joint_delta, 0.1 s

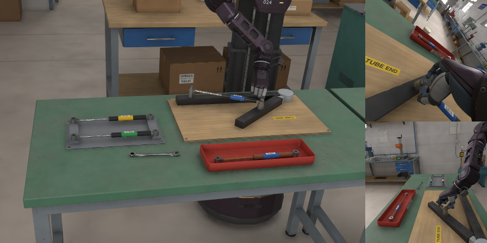R joints 86 28 -129 98 -146 58 -67, 522 -108 69, -2 0 -100, 98 -18 -1, 13, tips 14 21 91, 15 57 92, 5 37 60, -8 34 53, -18 33 49. Torso joints 808. Base. Camera 2118 -576 843, -87 9 -48, 7 100 6

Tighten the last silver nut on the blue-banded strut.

R476585539477469262167493t501505500i500495500m500499502r500500503l500500501 B500500500
